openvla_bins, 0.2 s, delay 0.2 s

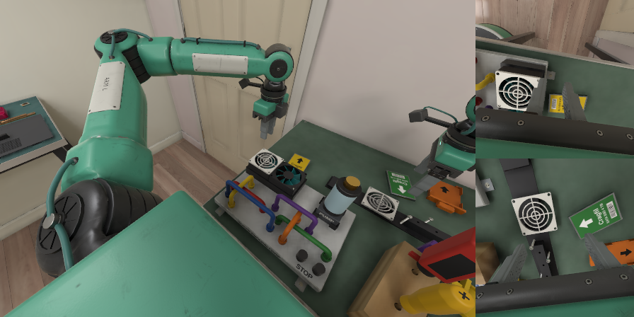R 464 53 448, 0 70 71, 69 -52 51, 87. L 96 -84 572, 0 71 71, 67 -52 52, 25. Base. Camera 475, 0 -70 -71

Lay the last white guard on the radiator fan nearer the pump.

117 141 139 128 128 128 202 129 117 147 128 128 128 57 128 128 128
